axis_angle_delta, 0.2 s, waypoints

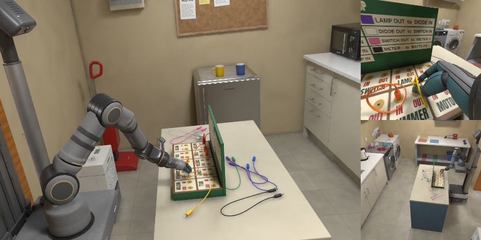R 453 321 76, 42 52 -75, 77 -64 -1, 2, tips 12 28 105, 14 49 107, 6 38 53. Base. Camera 461 -809 756, -2 93 -37, 100 -2 -9

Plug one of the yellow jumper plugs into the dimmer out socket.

position: 0.0 0.0 -0.5; rotation: -0.35 -0.90 -0.28 0.1; gripper: 0.0; thumb: 0.1 1.0 -0.3; index: 0.1 -1.1 -0.3; middle: 0.0 0.0 0.0
base: 0.0 0.0 0.0
